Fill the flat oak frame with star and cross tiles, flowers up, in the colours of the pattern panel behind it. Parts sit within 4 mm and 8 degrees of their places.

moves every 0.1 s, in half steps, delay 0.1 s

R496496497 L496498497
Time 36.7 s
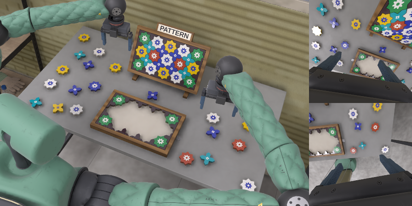C550 R568769469500600500596500473110e596717345 L468782571500600500596500473110e345744540

B503500500
L497496499 B509500500
B517500500
B523500500
B526500500
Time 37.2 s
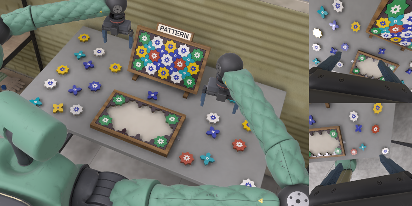C550 R570768476500600500596500473110e598716353 L469782577500600500596500473110e348744547

R499498498 B525500500
B521500500
B512500500
hold
L495492491
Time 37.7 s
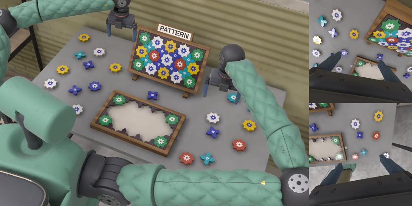C550 R573769484500600500596500473110e600718359 L472782586500600500596500473110e349743555

hold
hold
hold
hold
hold
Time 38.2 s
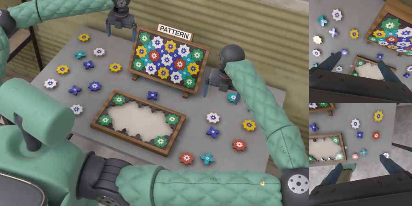C550 R573769484500600500596500473110e600717360 L472783586500600500596500473110e350744555

hold
hold
hold
R502500495500502500460 L490500508500498500460
R508504486500504500460 L483504519500498500460
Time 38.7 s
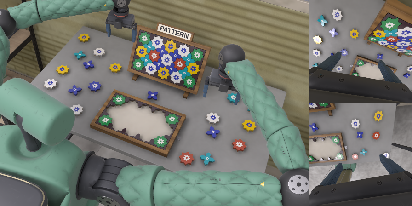C550 R573769484500600500596500473110e600718360 L471782586500600500596500473103e349744555

R518514474500510500460 L470512537500496500460
R525524463500514500465 L457518551500492500478
R528532459500514500500e508548473 L452524558500492500500
R528536459499516498500e489496467 L452528558502492499500
R533542457499516498500e478470460 L446534564502490499500
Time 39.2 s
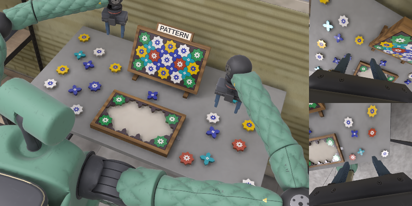C550 R580777475499600500592501461059e601727350 L461789600500600500598500480059e343748555

R532542455499516498500e480476463 L446536564500490500500
R534550454499518498500e483484469 L446542568500492500500
R535556456500518500500e483482473 L448544568500492500500
R534556458500516500500 L449544565500490500500
R535558456500516500500 L448546568502490499500
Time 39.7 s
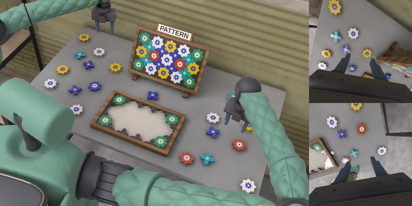C550 R590792464499600500584500446059e593718338 L446801619500600499599500489059e337754555

R533558457499516498500 L448548568502490499500
R533560457499518498500 L444550568502490499500
R533562457502518499500 L446552567503492501500
R535566456502516499500 L446554567501492502500
R533566457500516500500 L449550565500490500500
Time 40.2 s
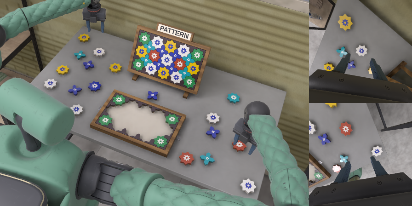C550 R600810452500600501575501434059e588714332 L432816638500600500600500497059e336762555

R535570456499518498500 L446556568502490499500
R533568457499518498500 L448556568502490499500
R533570457500516500500 L446558567500490500500
R532568459500516500500 L450556562500492500500
R530562463499514498500 L456548556503492501500
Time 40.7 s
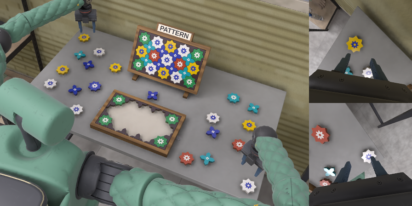C550 R610831440499600500563500422059e588714331 L418832657500600499600500506059e341770556

R522548470499512498500 L465538544503494501500
R512528480502508499500 L478522526
R505512488 L490508510502498499500
hold
L497496499
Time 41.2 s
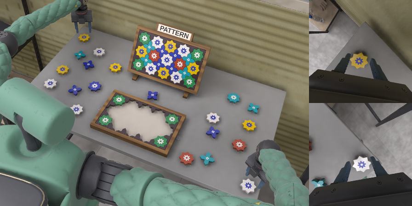C550 R614839436500600501558500418059e588714332 L413839664500600500600500510059e345773556

hold
L499498498
hold
R497494499 L498496497
R496492497 L495494496
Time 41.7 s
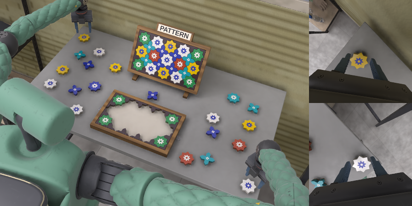C550 R614839436500600500558500418059e588714332 L413839664500600500600500510059e345773556

hold
hold
hold
L500510500500502500500
L500522500
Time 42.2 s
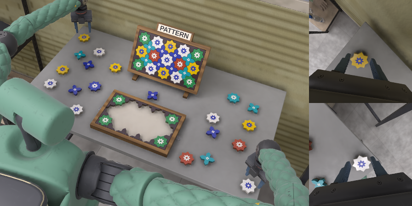C550 R614838436500600500558500418059e588714332 L413839664500600500600500509059e345774556

L500528500
R497496499 L497524499
L497516499
L498508497500500500478
L498502497
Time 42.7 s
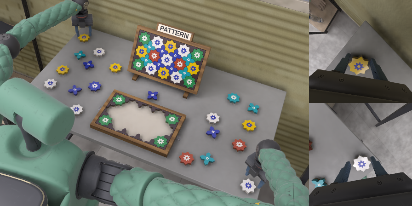C550 R614838436500600500558500418059e588714332 L413845664500600500600500509059e346777556

L496498497
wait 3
L496494497
L496482497
L498468497
L504456486500502500500
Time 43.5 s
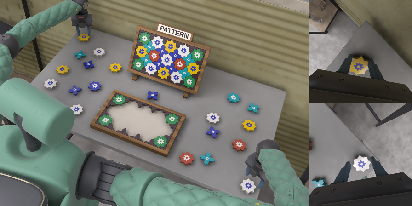C550 R614838436500600500558500418059e588714332 L413844664500600500600500509046e345775556

L511452471
L521456447500504500500
L531464424500508500500
L537474411499508498500e465488494
L542486406497508499500e477492496
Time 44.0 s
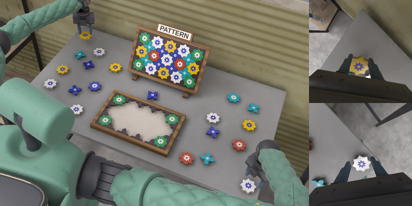C550 R614838436500600500558500418059e588714331 L419833651499600501600500504046e333769555

L543494405497508499500
L542498403497508499500
L543496401499508498500
L543498401500508500500
L545496400498510501500
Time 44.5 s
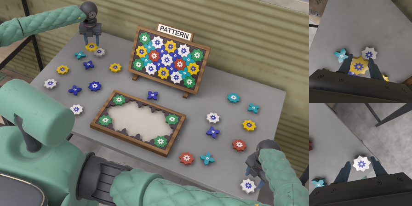C550 R614838436500600500558500418059e588715331 L431832625500600501600500497046e326769553

L546496401497510499500
L544498402499508498500
L542498403499508498500
L544498402498508501500
L544498402498508501500e526502506
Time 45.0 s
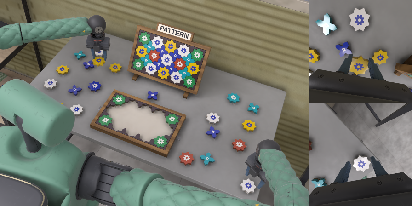C550 R614838436500600500558500418059e588715331 L444832598500600501599500489046e326769553

L544498402499508498500e529500507
L542498403499508498500
L541500404498508501500
L542496403500508500500
L544500402499510498500
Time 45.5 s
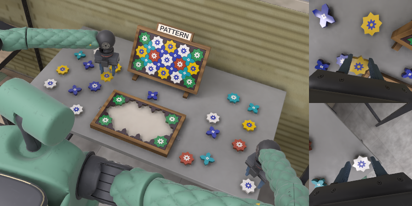C550 R614838436500600500558500418059e588714332 L457832571499600500598501481046e333769555

L542502403499510498500
L542502403498508501500
L542502403498508501500e559504508
L544502402500508500500e559500508
L544502402499508498500
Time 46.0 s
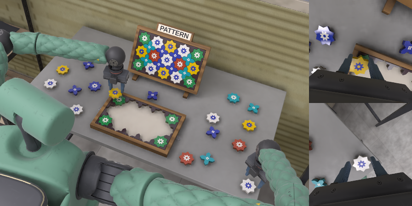C550 R614838436500600500558500418059e588714332 L469833545500600500596500473046e346769557

L541504404500508500500
L541504404500508500500
L543506401499510498500
L542506403499510498500
L540504407500508500500
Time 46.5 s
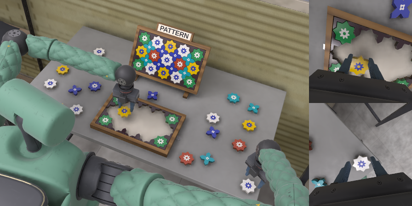C550 R614838436500600500558500418059e588714332 L482835518500600500594500465046e365772557

L534504422500506500500
L525502443
L514500463499504498500
L504498482
hold
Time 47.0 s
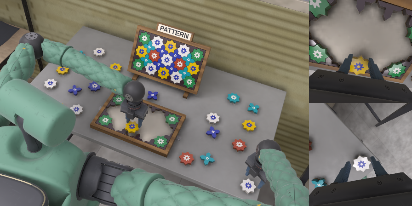C550 R614838436500600500558500418059e588714332 L490837502500600500592500460046e376774556

hold
hold
R499510498 L499508498
R500522500 L499518498501498502500
R498526501 L499522498
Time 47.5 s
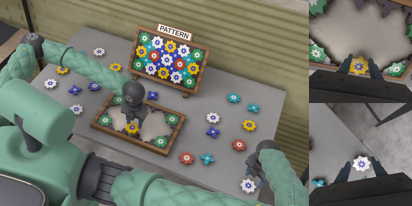C550 R614840436500600500558500418059e589716333 L490838502500600500592500460046e377775556

R497524499 L497520499
R496516497 L497514499
R497506499500500500478 L497506499499500498510
R497500499 L496500497500500500507
R496498500 L496498497500500500500
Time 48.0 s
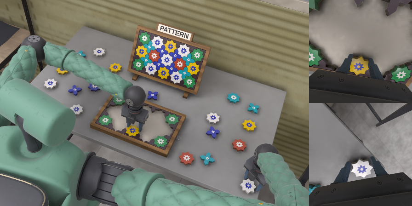C550 R614845436500600500558500418047e591717334 L490843502500600500592500461056e377777556

hold
hold
hold
R497496499 L497496499
R497484499 L497486499
R496468500 L496476500
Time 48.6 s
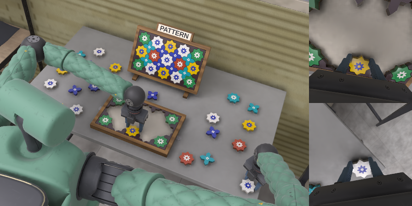C550 R614845436500600500558500418046e591717334 L490842502500600500592500461053e377777556

R487454505 L488468507
R473450513499496498500 L473464517500500500506
R448454526499492498500 L449468533
R426462539500490500500 L426474548500498500500
R412474547500488500500 L413482557
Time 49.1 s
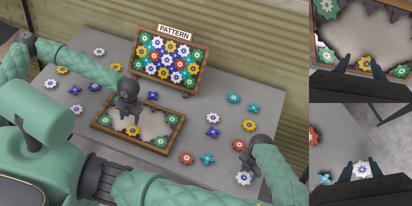C550 R603834442501600500562500421046e589714333 L479834509500600500592500461059e363772557

R406486550500486500500 L409488562500498500500e392488498
R405494551501486502500e539552538 L408494560500498500500e394490495
R405498551501486502500e542570539 L408498560e395494487
R405500551500486500500 L406500561
R405494551500486500500 L407494563500498500500
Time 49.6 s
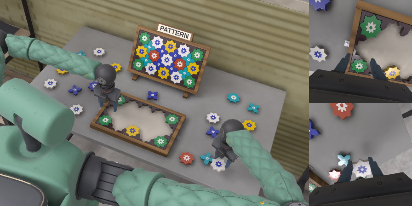C550 R577832456501600500572499430046e598727342 L454833526500600500593500462059e331769554

R404498549501486502500 L408498560
R408498549501488502500 L409498559501498502500
R417498544500488500500 L419498552501498502500e418494472
R424498540500488500500 L428500547e433494473
R431500536500490500500 L431500545e442500473
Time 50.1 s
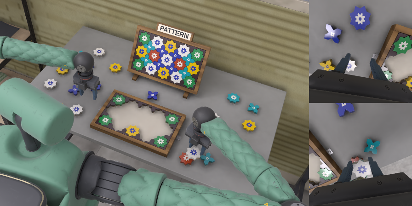C550 R553832469500600500580500440046e609758357 L431833542500600500593500464059e305768546

R425502537500490500500 L426500548500498500500e437504469
R424500540500490500500e504654598 L426500548e439500465
R419504543500488500500e495644610 L422506550e440504467
R415504545500488500500e484634621 L420504553500498500500e441502464
R410508548500488500500 L413508557e439506460
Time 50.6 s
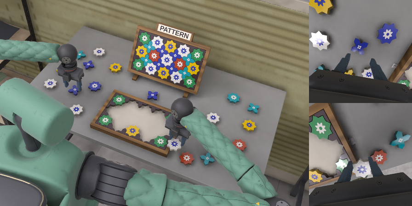C550 R532833481500600500586500448046e609797384 L410835556500600499594500465059e286768535

R408508549500486500500 L409510559e444504460
R408508549500486500500e463580632 L410510561503498501500
R412508544500488500500e473526625 L416510555
R429506537500490500500e486492599 L432506542500498500500
R454504523501494502500e494482563 L455504527
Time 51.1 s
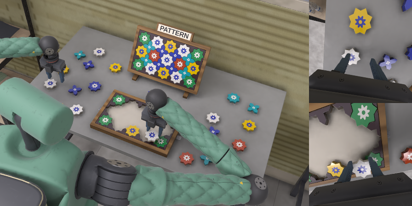C550 R508836494501600499591499459046e602812416 L387838571500600500594500466059e271768524

R478502510501496502500e499486530 L477502513
hold
R501498497
L502496499
hold
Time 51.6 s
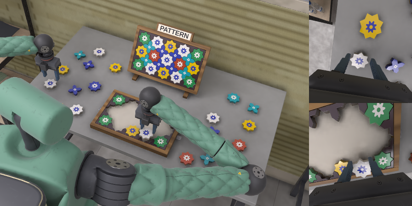C550 R505837495500600500592500460046e602810420 L384838573500600500594500467059e269768522

hold
hold
R503498496 L503496496
L503496498
hold
hold
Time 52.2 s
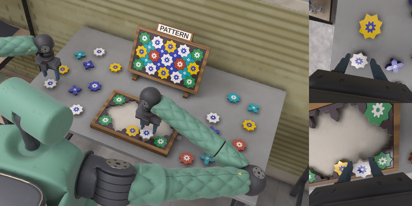C550 R506837495500600500592500460046e602810419 L385838573500600500594500467059e270768523

R499500498 L499500498
R499508498 L499510498
R499516498500498500500 L501520497
R499520498 L501526497
R502518499 L500524500
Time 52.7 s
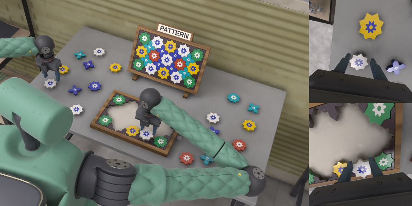C550 R506840495500600500592500461046e601811418 L385842573500600500594500467059e270770523

R501512497 L499516498
R499508498500500500510 L501508497500500500478
R499502498502500499507 L499502498
hold
L497498499
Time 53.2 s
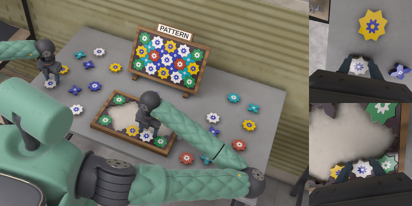C550 R506843495500600500592500461056e601812417 L385846573500600500594500467046e270771523

hold
hold
L501496497
R499488498 L501484497
R501478497 L501468497
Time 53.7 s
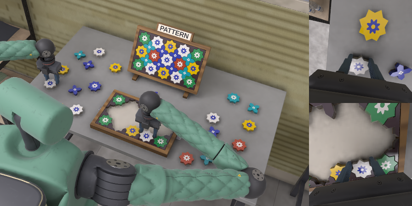C550 R506842495500600500592500461053e601812418 L385845573500600500594500467046e270771523

R509470495 L510456490
R518468492500500500478 L525452479
R535470485 L547456465500502500500
R550478479500498500500 L567464452e546488538
R559484474 L581474439500502500500
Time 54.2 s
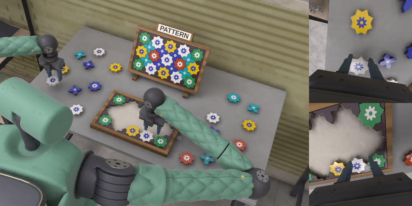C550 R513835492501600500592500462031e605805410 L394834566500600500594500466046e275767527

R562490472500498500500 L586484436
R562494472500498500500 L586494436500502500500
R562496475500498500500 L583498436
R563496474500498500500 L585498435500502500500e584502549
R563498474500498500500 L585498435e583498548
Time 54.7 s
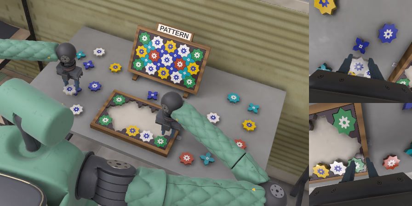C550 R531834485500600500593500464031e610791389 L419832549499600500593501464046e294768540

R561498473500498500500 L583496436499502498500
R561498473500498500500 L581498437499504498500
R562496475 L582498438
R559500474500498500500 L582502438
R561504473 L585506435500502500500e608506534
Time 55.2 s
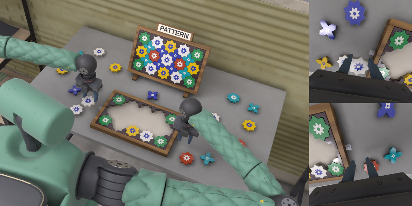C550 R549835479500600500594500465031e611775369 L443833532500600500593500463046e319769551

R561506473500498500500 L583506436
R563506474 L583506436
R561506473501498497500 L584508437499502498500
R555506476501498497500 L577510441
R550506479500498500500 L568508446
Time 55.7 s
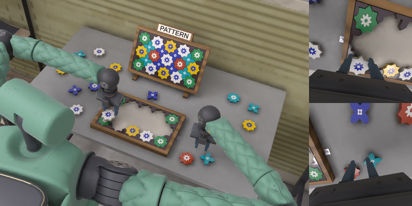C550 R566837472500600500594500467031e608760355 L466836515499600500592501461046e348772557

R534504483500498500500 L549504461502502499500
R519502489 L528502476
R509498495 L510500490
L501498497499500498500
hold
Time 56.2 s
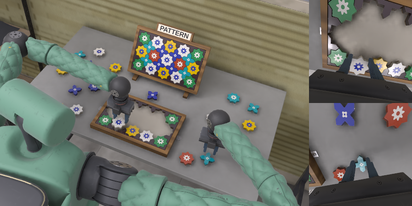C550 R572839470500600500595500468031e607756351 L474837509500600500592500460046e358773557

hold
hold
hold
R496496500
L495498498
R496496500
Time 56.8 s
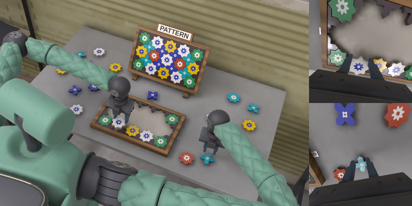C550 R572839470500600500595500468031e607757351 L474837509500600500592500460046e358773557

hold
hold
hold
R499510498 L497506499500498500500
R499522498 L497516499
R499526498 L500522500500498500500e504514500
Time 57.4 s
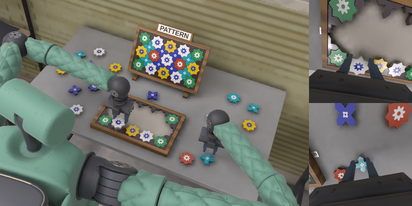C550 R572840470500600500595500468031e607757352 L474838509500600500592500461046e358775557

R498522497 L500520500e504512500
R496516497 L497514499e504510500
R497508499500500500478 L496508497500500500510e504510500
R497500499 L499500498500500500507e503506501
R496498500 Le509502500
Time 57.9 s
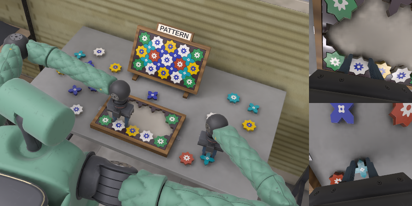C550 R572846470500600500595500468031e608758353 L474843509500600500592500462046e358776557

L497498499
hold
hold
R497496499 L499496498
R497484499 L499486498
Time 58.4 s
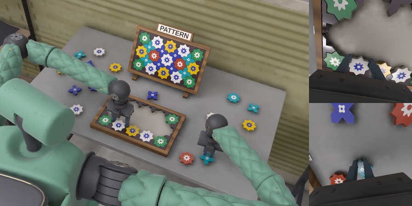C550 R571846470500600500595500468018e608759353 L474843509500600500592500462053e359776557

R497470499 L496476500
R490458503 L485468502
R479454507 L470466508500498500478
R462458519500502500500 L445470517
R447466527 L422476525500498500500
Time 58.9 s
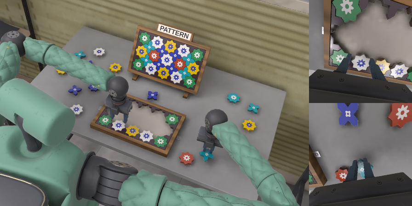C550 R568837471500600500595500468018e608760355 L470836510500600500593500462053e350772557

R436478533500502500500 L409484530
R433488535500502500500 L403490531500498500500
R431494536500504500500 L400494530500496500500e393496477
R433496535 L400496530500496500500e395490471
R433498535500502500500e504572585 L401498532
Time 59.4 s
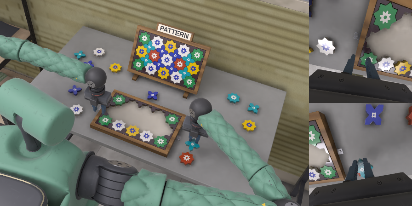C550 R551833481500600500594500465018e611778372 L444833519500600500594500465031e320769551

R433498535500504500500 L401498532500498500500
R431498536 L401496532500496500500
R430504534500502500500 L400500530
R431506536500502500500 L398500531501496502500
R434508537500504500500 L401502532
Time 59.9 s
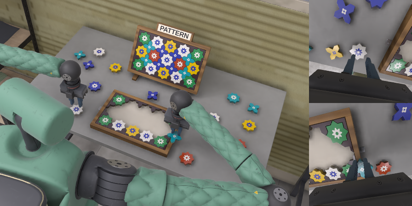C550 R532834491500600500593500463018e609796396 L416833528500600500594500467031e288769537

R438510532 L403504531500498500500e412500437
R443510529500502500500 L401508532500496500500e412496432
R457506521 L400508530
R473502513502502499500 L402510529500498500500
L406510529501496502500
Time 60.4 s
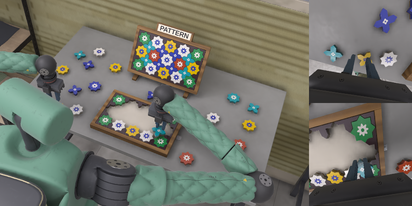C550 R518837499500600500592500460018e604807412 L389836537500600500595500470031e263769516

L416510526
L442506519
L464504513
R500498500 L485500506
L496498500
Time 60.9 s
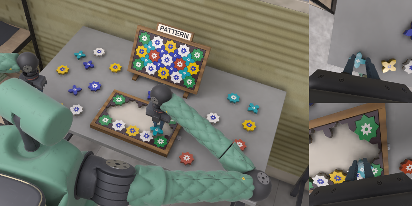C550 R517837500500600500592500460018e604807413 L372838542500600500596500471031e253770504

hold
hold
hold
hold
R503498496 L503496498
hold
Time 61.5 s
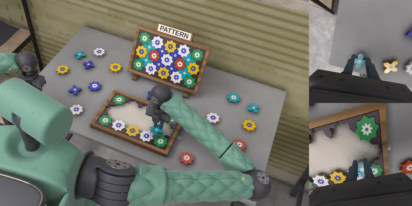C550 R517837500500600500592500460018e604807413 L372838542500600500596500471031e253770504

hold
R501498497 L501498497
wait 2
R499508498 L501510497e508498510
R499518498 L501522497499498498500
R501522497 L502524499
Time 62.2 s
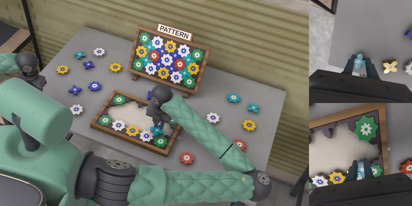C550 R517839499500600500592500460018e604808412 L373840542500600500596500471031e253769505

R501520497 L499524498500500500500
R501514497 L499516498
R499506498500500500510 L499508498500500500478
R500502500500500500507 L499502498
L497500499
